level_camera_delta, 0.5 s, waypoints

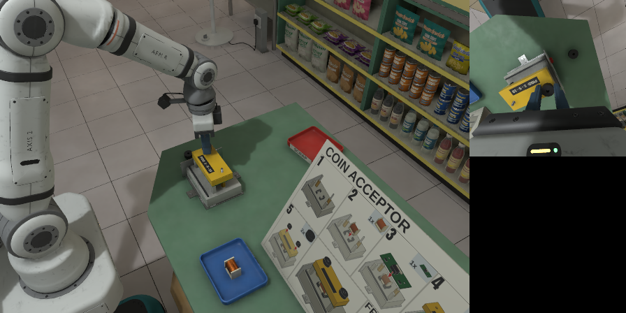R -99 701 776, 0 100 0, -11 0 99, 24. Base. Camera 807, -3 69 72, 100 4 0

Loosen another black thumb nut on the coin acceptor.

R500499500500537500515 B500500500
